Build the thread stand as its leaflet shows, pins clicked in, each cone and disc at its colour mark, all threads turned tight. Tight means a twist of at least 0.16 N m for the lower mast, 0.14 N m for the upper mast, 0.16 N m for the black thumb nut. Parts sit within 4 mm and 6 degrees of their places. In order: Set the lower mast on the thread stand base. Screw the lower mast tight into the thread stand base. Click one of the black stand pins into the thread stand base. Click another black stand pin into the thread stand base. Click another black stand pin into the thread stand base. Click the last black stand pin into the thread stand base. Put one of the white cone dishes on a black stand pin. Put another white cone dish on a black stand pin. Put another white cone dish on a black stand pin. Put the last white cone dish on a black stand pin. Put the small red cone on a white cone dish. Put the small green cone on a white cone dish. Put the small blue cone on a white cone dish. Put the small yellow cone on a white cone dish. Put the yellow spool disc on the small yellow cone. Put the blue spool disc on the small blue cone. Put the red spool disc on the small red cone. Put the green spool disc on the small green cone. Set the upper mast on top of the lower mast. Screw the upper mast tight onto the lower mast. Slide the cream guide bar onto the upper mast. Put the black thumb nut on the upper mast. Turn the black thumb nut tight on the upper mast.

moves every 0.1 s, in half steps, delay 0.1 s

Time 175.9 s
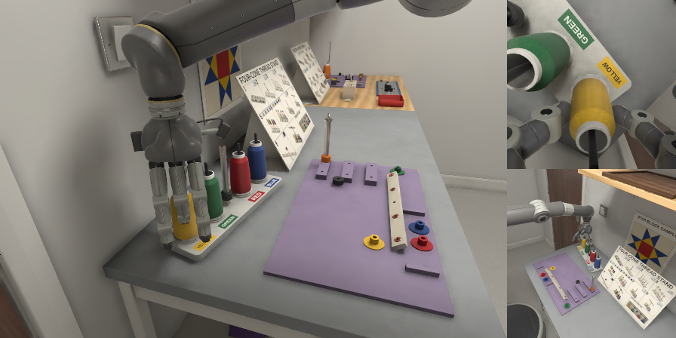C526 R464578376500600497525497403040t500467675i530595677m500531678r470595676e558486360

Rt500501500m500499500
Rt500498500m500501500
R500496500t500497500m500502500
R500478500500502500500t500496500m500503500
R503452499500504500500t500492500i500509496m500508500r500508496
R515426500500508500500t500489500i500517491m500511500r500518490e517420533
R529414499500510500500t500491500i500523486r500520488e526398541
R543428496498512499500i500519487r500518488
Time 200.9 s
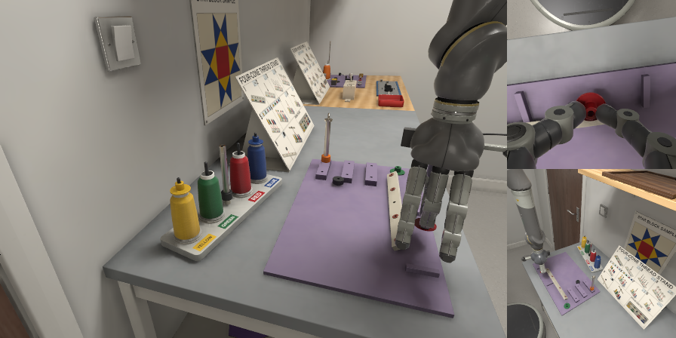C526 R575580368497600496449495414009t500482675i530612667m500515677r470612667e599415372

R431438551498518499500i500492505r500492505
R419446559498520499500i500492505r500492505
R412454561500520500500
R409460557500522500500
R408462555500522500500
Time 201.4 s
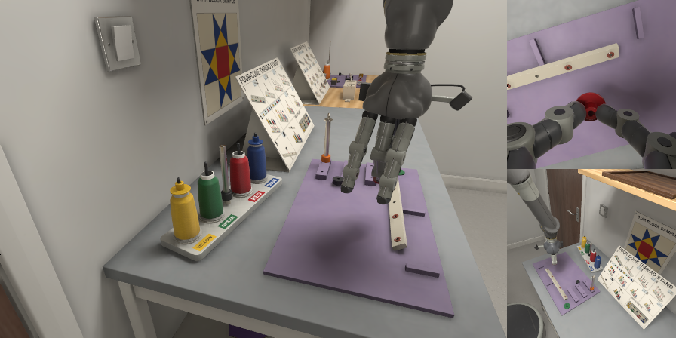C526 R557564382497600496436495423009t500482675i530601674m500515677r470601674e611411378

R408466555500522500500
R408470555499522502500
R405472556499522502500
R403472555502522501500
R402474552502522501500
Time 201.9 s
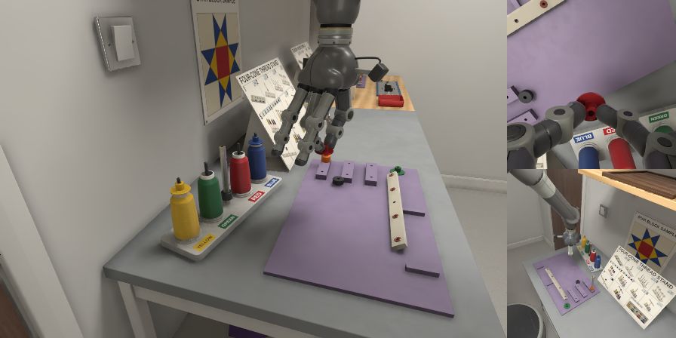C526 R531555397496600496421494439009t500482675i530600675m500515677r470600675e604418382

R402478552502520501500
R401480554502518501500
R402482552502518501500
R406484547501516503500
R416488541501512503500
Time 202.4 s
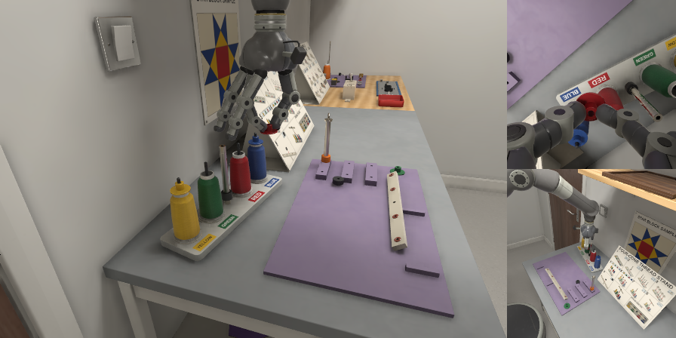C526 R504548412496600497411495455009t500482675i530600675m500515677r470600675e589433383

R435494531501508503500
R456500523502506501500
R478500510
hold
R500500500501500503500
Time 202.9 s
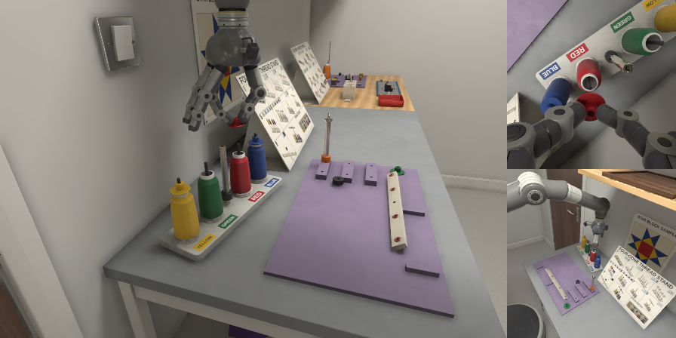C526 R488547419496600498408495462009t500482675i530600675m500515677r470600675e578449383

hold
hold
R502512496
R504524491
R504532491
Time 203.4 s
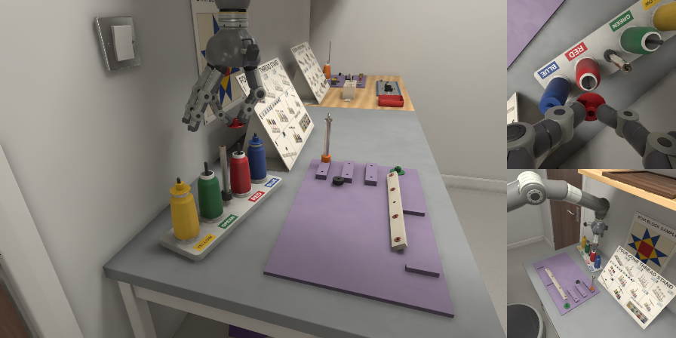C526 R488548419495600498408494462009t500482675i530600675m500515677r470600675e578448383

R503530493
R502526494
R501518498
R500514500
R500512500
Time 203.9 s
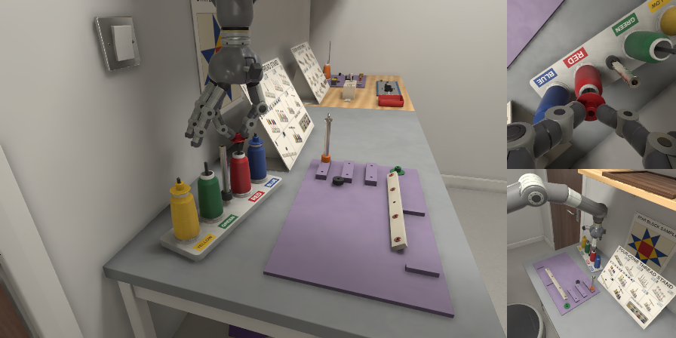C526 R489556417495600498408495462009t500482675i530600675m500515677r470600675e577450383

R500510500
R500508500
hold
hold
hold
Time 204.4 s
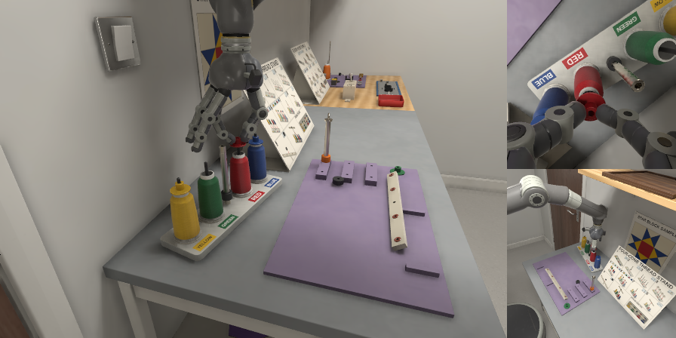C526 R489558417495600498408494462009t500482675i530600675m500515677r470600675e577451383

R500508500
R500516500
R500520500
R500518500
R500516500i500499500m500486495
R500512500
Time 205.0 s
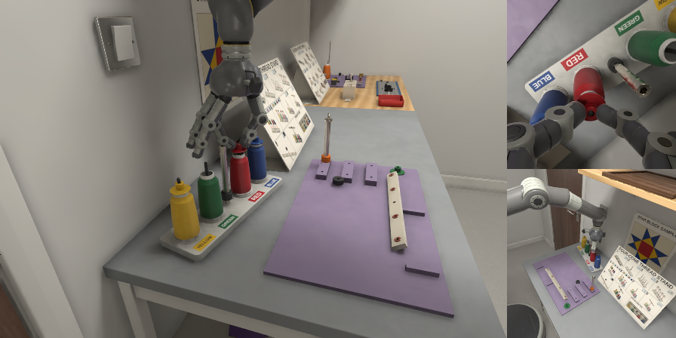C526 R489562417495600498408495462009t500482675i530600675m500515677r470600675e576454384

hold
R502502501t500510496i500498501m500485494
hold
hold
R500500500t500508497m500489496
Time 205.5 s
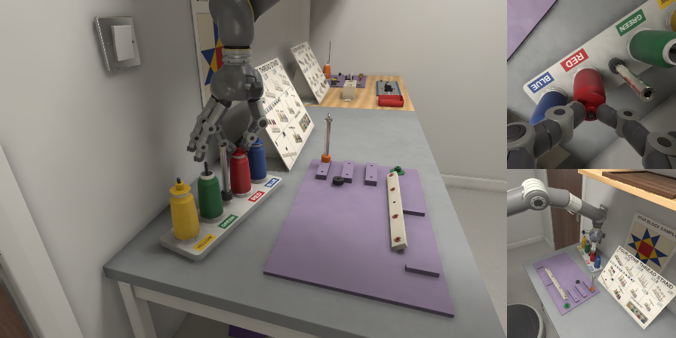C526 R489564417495600498408494462009t500482675i530597676m500515677r470600675e576454384

Rt500503499m500496499
Rt500499500i500501499m500501500
R500496500t500498500m500502500
R503480499t500496500m500503500
R512464498500504500500t500496500i500501500m500504500e516470502
R540456497500512500500t500487500i500513493m500513500r500512492e536440507
R570460494500520500500i500519489r500518488
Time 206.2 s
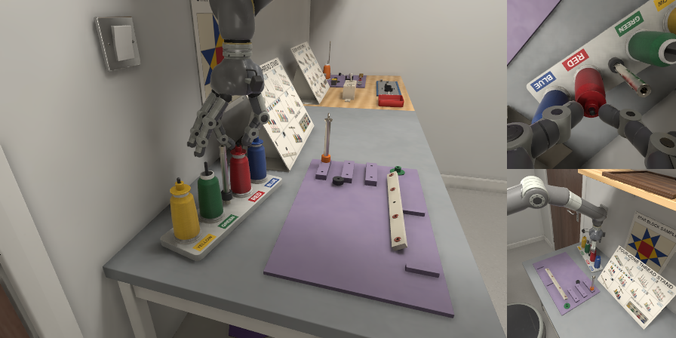C526 R490560417495600498407494463017t500479675i530598675m500519678r470600675e578451384

R590466497500526500500i500520487r500519487
R602476499498530499500i500513490r500515489
R603486502498532499500i500507494r500509493
R602492504499534497500i500505496m500501500
R602494506499536497500i500509492r500502498
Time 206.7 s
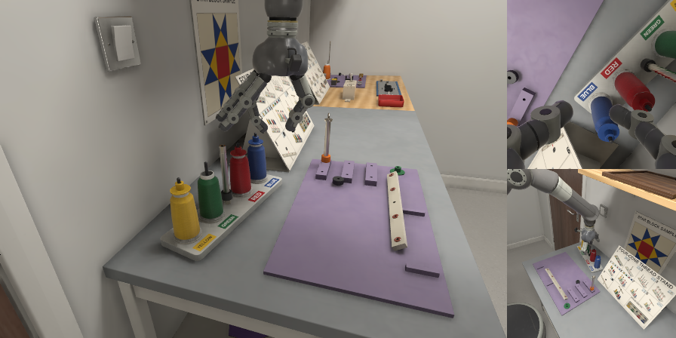C526 R514552417493600500401494488040t500467675i530617663m500530678r470622659e594428384

R601496508499538497500i500508493r500501499
R600500509498538499500i500505496
R599504511498540499500r500503497
R599506513499540497500
R597506517499538497500
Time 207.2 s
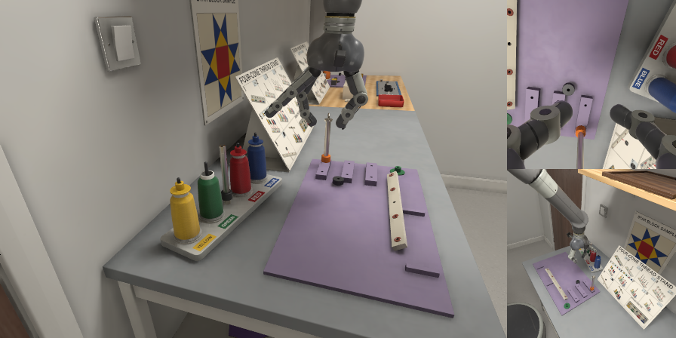C526 R542551419494600502403494524040t500467675i530625657m500531678r470623659e608415380

R595510516500538500500
R596514519500540500500
R597516523499540497500
R593520526499538497500
R592526530500536500500
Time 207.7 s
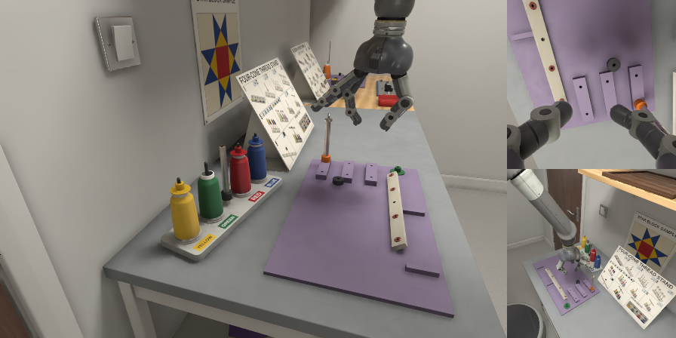C526 R569555424495600503419494559041t500467675i530625657m500531678r470622659e617409379

R588532533500536500500
R582544537501534498500
R572556541501532498500
R549572538500530500500
R527578533500526500500
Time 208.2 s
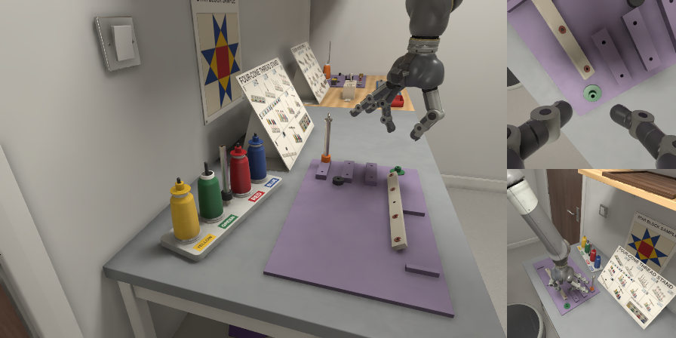C526 R592565434497600505444495582041t500467675i530625657m500531678r470622659e622412387

R508566523501518498500
R494548510503510499500
R495524502502506501500
hold
hold
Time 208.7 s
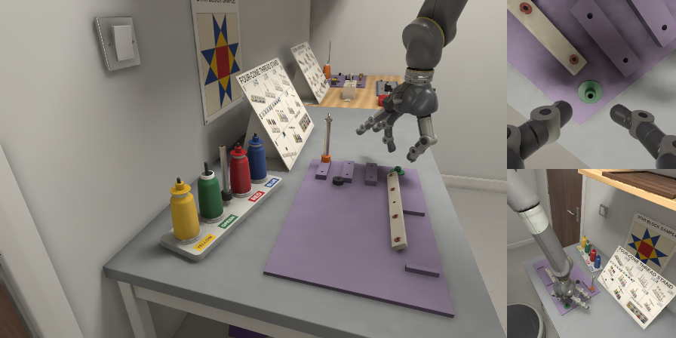C526 R595581439498600505458495590041t500467675i530625657m500531678r470622659e617424396

R498500499
hold
hold
R500510500t500504500m500495500r500502498
R500522500
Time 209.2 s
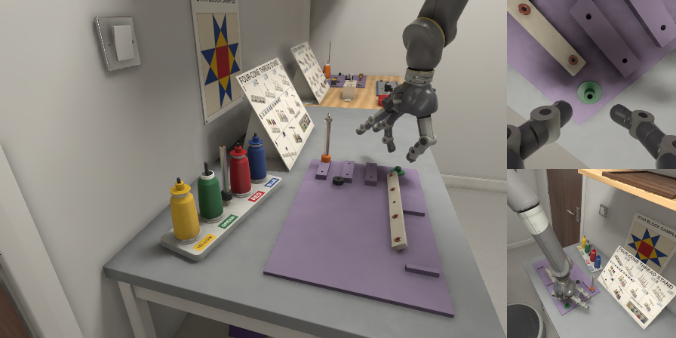C526 R595581439498600505458495590041t500467675i530625657m500531678r470622659e617424396

R498530499
R500532500t500504500m500495500r500503497
R500530500m500495500
R500528500t500504500
R500522500m500495500
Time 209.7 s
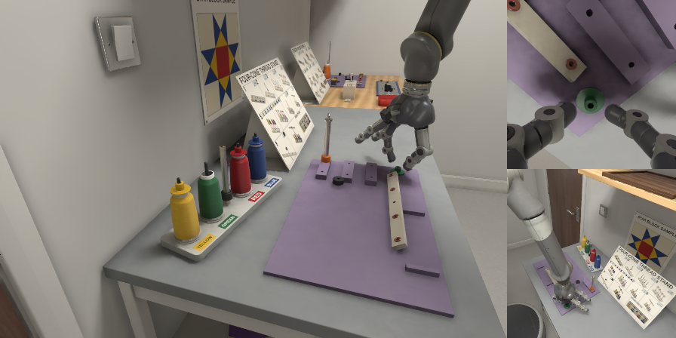C526 R595588439498600505458495590029t500472675i530625657m500524678r470621660e615429400

R500514500t500503500m500495500
R500506500t500503500
Rt500503501m500495500
Rt500503501m500495500
Rt500504500
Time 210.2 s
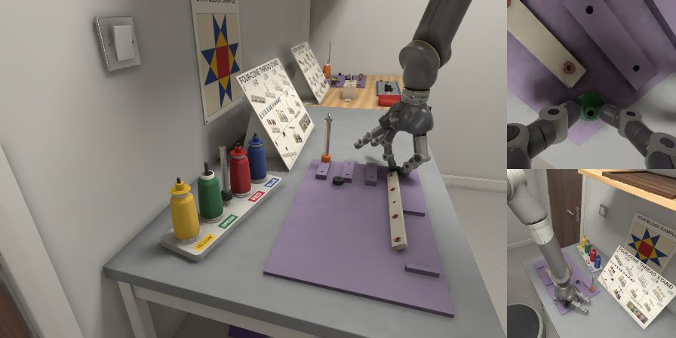C526 R595592439498600505458494590018t500476675i530625657m500518678r470621660e614432402

Rt500505500m500501500
Rt500505500m500501500
Rt500502499i500499501m500495498
Rt500505498i500495504m500487496r500501499
R500498500t500508496i500493506m500481492r500496503
R502478494t500510496i500493506m500482493r500493506
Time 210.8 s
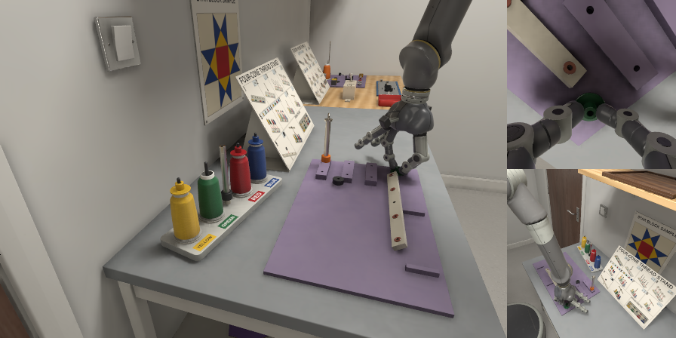C526 R595592439498600505458495590011t500480676i530622659m500514678r470620661e614432402

R502454486t500511496i500492506r500493506
R484434465i500492506r500495504
R462428445i500492506r500495503
R436432434i500492505r500497502e476446429
R417440435i500492505r500498501e467458430
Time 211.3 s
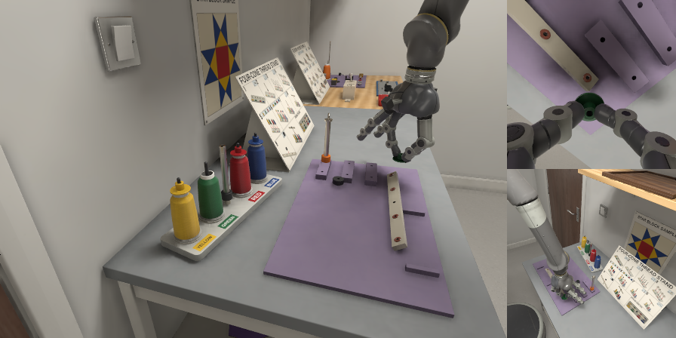C526 R590577430497600505458494590010t500480676i530611668m500513677r470609670e614420392

R406450439i500492505r500496503e459470433
R400456443i500492504e456480438
R396460448e459488444
R393464451i500496502r500501499e460496451
R391466454i500495502e460502455
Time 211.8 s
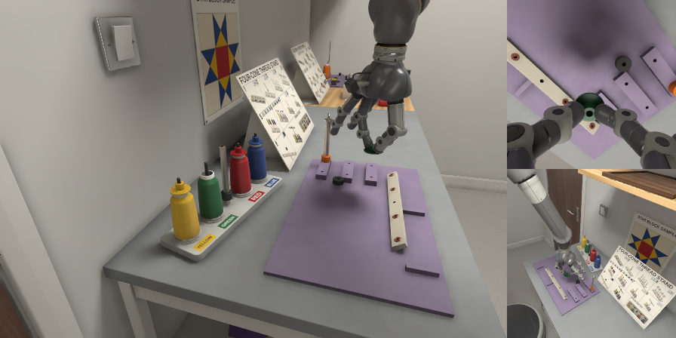C526 R563564414498600505458494590010t500480675i530599674m500513677r470605672e604412373

R390468458e460506461
R388470462e459512468
R387472464e458518471
R387474465500502500500e456524475
R384476466
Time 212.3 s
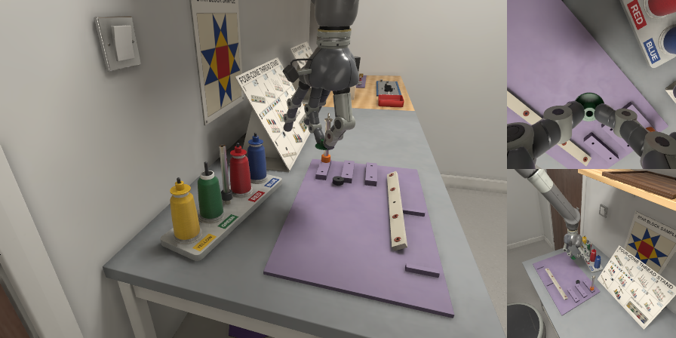C526 R532555403498600505458495591010t500480675i530595676m500513677r470603674e592415363

R382476470
R383478475
R382480476
R381482478
R383484484
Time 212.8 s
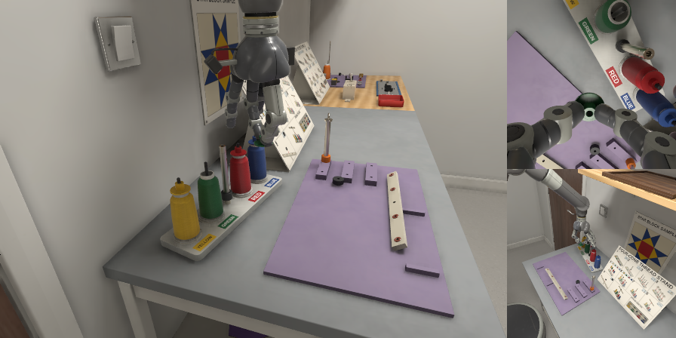C526 R499549395499600505459495591010t500480675i530595676m500513677r470603674e578426357

R392488487
R415494495
R441498501
R468498504
hold
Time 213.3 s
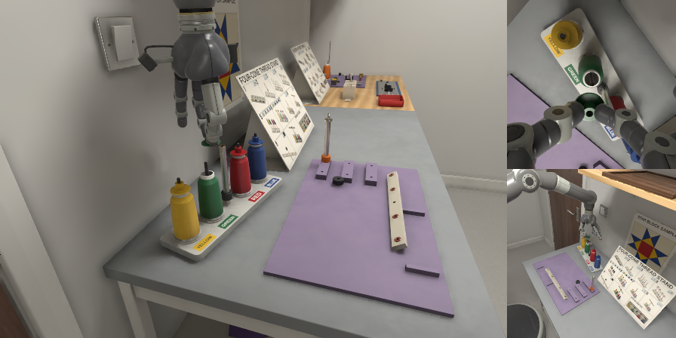C526 R476547393499600505459495591009t500480675i530595676m500513677r470603674e565446356

hold
hold
R494512500
R487526499
R487534499
